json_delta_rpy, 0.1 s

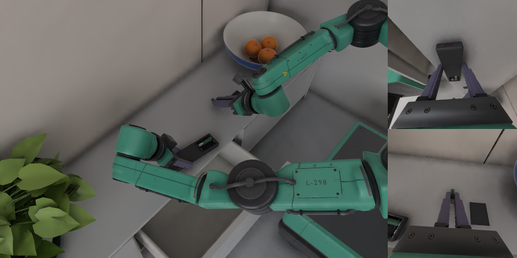R 567 76 292, 78 0 -62, 0 -100 0, 9. L 513 294 281, -9 -52 -85, 99 -17 0, 47. Camera 154 607 1069, 41 -42 -81, -73 -68 -2

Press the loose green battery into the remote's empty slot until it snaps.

{"right": {"position": {"x": -2.5, "y": 4.7, "z": 5.7}, "rotation": {"roll": -0.3, "pitch": 1.0, "yaw": 2.8}, "grip": 0.00}, "left": {"grip": 0.46}}
